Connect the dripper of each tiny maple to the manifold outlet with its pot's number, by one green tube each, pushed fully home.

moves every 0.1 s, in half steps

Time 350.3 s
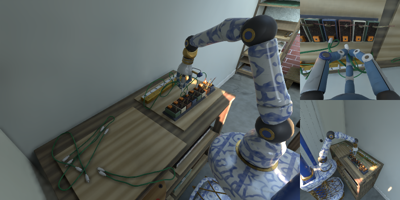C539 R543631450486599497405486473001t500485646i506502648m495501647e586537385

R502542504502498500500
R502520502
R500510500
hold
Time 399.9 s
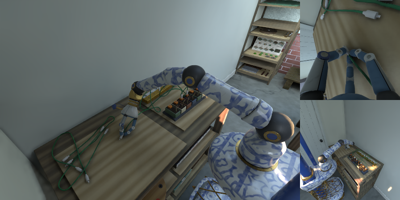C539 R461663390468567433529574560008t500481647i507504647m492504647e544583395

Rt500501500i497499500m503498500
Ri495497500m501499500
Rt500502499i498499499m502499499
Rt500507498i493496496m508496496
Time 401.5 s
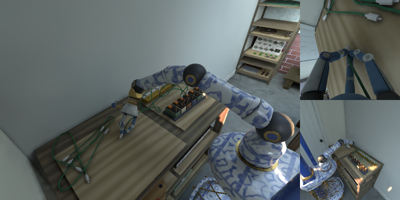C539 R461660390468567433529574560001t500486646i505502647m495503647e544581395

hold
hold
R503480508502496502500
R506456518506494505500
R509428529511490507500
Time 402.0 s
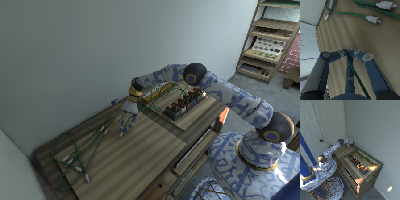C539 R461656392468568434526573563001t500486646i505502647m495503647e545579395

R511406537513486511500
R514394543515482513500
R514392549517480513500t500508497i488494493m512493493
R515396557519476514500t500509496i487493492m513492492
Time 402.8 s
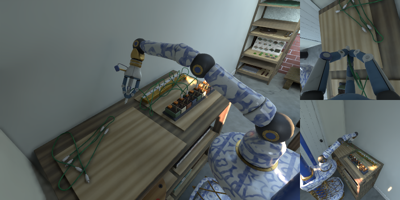C539 R471617414472579445487553584000t500487646i505502646m496504646e552571398

R561450557528460518500
R563456557528458518500
R565462557527458516500
R569466558525458514500m514491491
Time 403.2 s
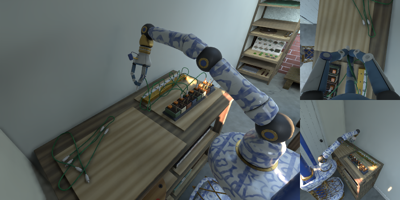C539 R484607427476586455456532584001t500486646i505501646m496504646e558566400

R574474564525460512500
R576482570523464510500
R578488570521466506500
R580494571518470504500
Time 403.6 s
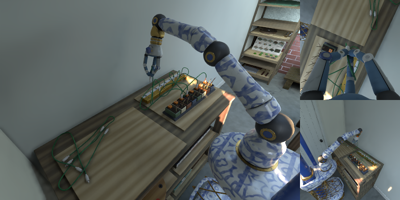C539 R500603441480591464433514573001t500486646i505501646m496504647e565563404

R582498571516472505500
R586500571514472505500
R588500571514472505500
R592500568516472503500
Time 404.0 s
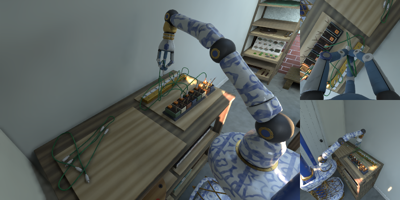C539 R518603457483594471419503558001t500486646i505501646m496504647e573562409

R596498564516470503500
R603498557514470503500
R609500549514472503500
R612500545514472501500
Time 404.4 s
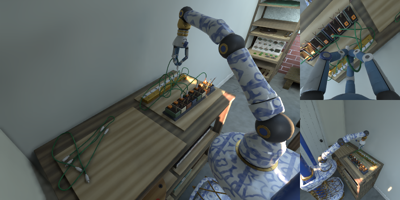C539 R540603469485596478408495540001t500486646i506501646m496504647e583558411

R614498543516470501500
R610504543514470501500e542480496
R608510541514472499500
R602532542514472499500
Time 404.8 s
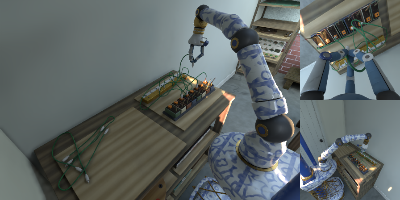C539 R564604479488598485402491519001t500486646i506501646m496504647e593553410

R594556540512474499500
R571586532510480497500
R546606524508484497500
R525608516506490498500
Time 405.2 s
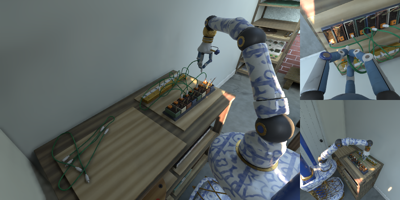C539 R580621486491599490400491502001t500486646i506501646m496504647e599553412

R515598513504492500500
R509572507
R506544505502498500500t500509496i487495492m511492492
R502522502t500507497i489496494m509493494
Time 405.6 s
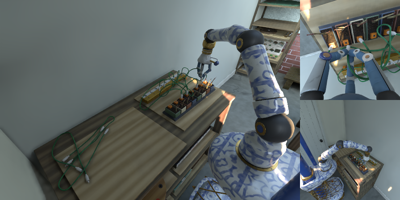C539 R582637488491599491400491498001t500486646i506501646m496504647e600556414

R500510500
R500504500
hold
hold
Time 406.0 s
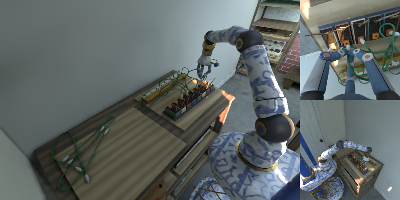C539 R582638488491599492400491498001t500485646i507500647m496504647e600557415

R505494492510500501500
R513486483522500500500
R518478474528500502500
R516478475528500502500
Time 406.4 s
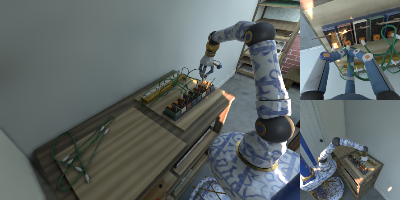C539 R585635484491599507400491497001t500486646i506501647m497504647e602547406

R512482481522500500500
R509488485514500501500i488496494
R505494494508500501500
R504496498
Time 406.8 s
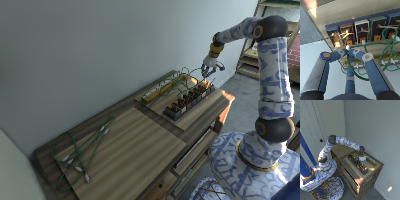C539 R586633482490598517401490496001t500485647i506500647m496504647e604540397

hold
hold
R500500500
hold
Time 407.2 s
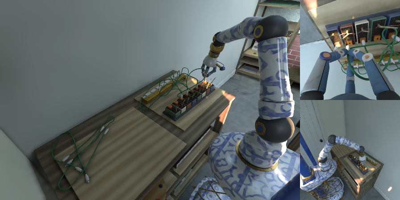C539 R587633482490598517401491496001t500485647i506500647m496504647e604540397

Rt500508496
hold
hold
R491514509496502496500
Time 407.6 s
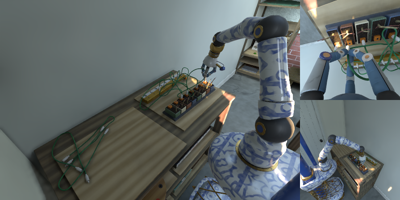C539 R587633482490598517401491496001t500485647i506500647m496504647e604540397

R481528518491502493500
R480530522
R488520519498500498500m510493493
R493510513
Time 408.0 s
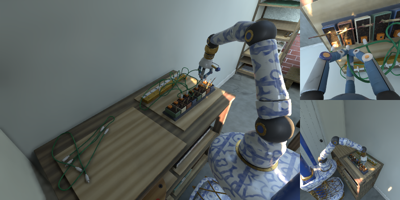C539 R583638486493599513400494497001t500485647i506500647m496504647e600545403

R495506508
R496502504
hold
hold
